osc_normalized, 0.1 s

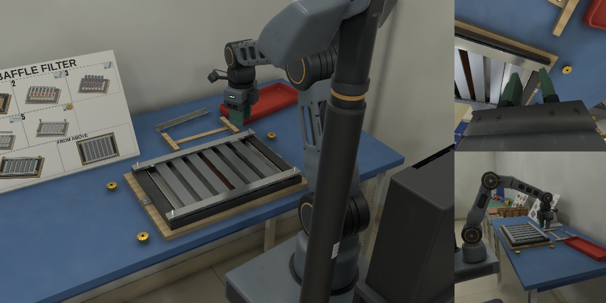R 497 -85 90, -1 -1 -100, 42 -91 0, 33. Base. Camera -434 637 766, 67 -49 -56, -58 -81 1

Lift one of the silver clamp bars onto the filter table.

[0.014, 0.161, -0.002, 0.004, -0.004, 0.316, 0.29, 0.000, 0.000, 0.000]
